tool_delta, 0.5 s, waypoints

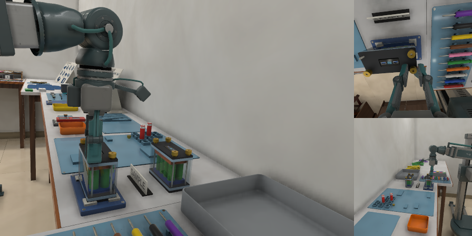R -149 170 454, 0 100 0, 44 0 -90, 22. Base. Camera 1086, 2 19 98, 100 -9 0

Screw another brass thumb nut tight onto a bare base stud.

R500500500500500500487 B500500500
